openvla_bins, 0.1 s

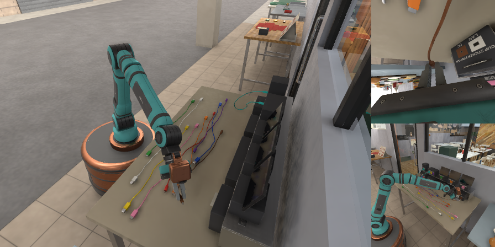R -18 264 804, 22 97 -14, 95 -17 26, 11. Camera 783, 1 -80 -60

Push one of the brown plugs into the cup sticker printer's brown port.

129 125 127 127 116 119 0
